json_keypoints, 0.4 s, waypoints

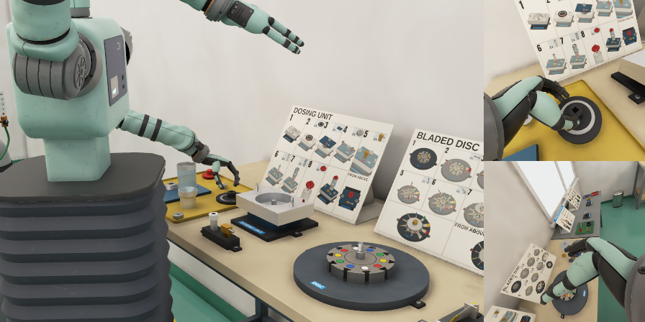R 404 -145 546, 61 66 -43, 57 -75 -33, 81, tips 13 -10 103, 18 89 104, 3 90 105. L 288 486 52, 31 -42 -85, -80 -60 0, 41, tips 12 -12 104, 20 -66 105, 5 -66 105. Base. Camera 325 -1212 610, 0 96 -27, 100 -1 -2
{"right": {"points": [329.8, -223.9, 598.2, 374.7, -107.0, 562.9, 432.5, -182.4, 529.9], "thumb": [12.6, -10.3, 103.3], "index": [17.8, 89.0, 104.3], "middle": [3.4, 89.6, 105.3]}, "left": {"points": [250.7, 536.5, 153.9, 263.7, 467.2, 52.1, 312.9, 503.8, 51.9], "thumb": [12.2, -12.4, 104.4], "index": [20.0, -66.2, 105.5], "middle": [5.4, -66.4, 105.3]}, "base": [0.0, 0.0, 0.000]}

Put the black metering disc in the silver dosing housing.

{"right": {"points": [330.2, -223.8, 598.1, 375.0, -106.9, 562.8, 432.8, -182.3, 529.8]}, "left": {"points": [256.7, 528.3, 129.7, 274.6, 462.7, 27.8, 314.0, 492.1, 27.7], "thumb": [13.2, -18.4, 104.4], "index": [20.0, -59.3, 105.5], "middle": [5.4, -59.9, 105.3]}}
